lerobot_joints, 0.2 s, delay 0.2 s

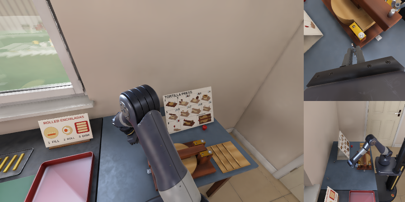R joints -23 49 85 -24 75 -32, 446 71 908, -23 -53 -82, -92 38 2, 15. Torso joints 527. Base. Camera 25 133 1566, 76 -20 -61, -25 -97 0
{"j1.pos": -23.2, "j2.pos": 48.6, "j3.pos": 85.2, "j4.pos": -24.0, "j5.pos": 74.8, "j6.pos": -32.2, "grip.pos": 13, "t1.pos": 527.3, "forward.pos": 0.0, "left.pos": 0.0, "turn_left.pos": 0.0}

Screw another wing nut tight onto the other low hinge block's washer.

{"j1.pos": -27.8, "j2.pos": 37.0, "j3.pos": 109.8, "j4.pos": -43.0, "j5.pos": 53.6, "j6.pos": -41.7, "grip.pos": 7, "t1.pos": 527.2, "forward.pos": 0.1, "left.pos": 0.0, "turn_left.pos": 0.0}
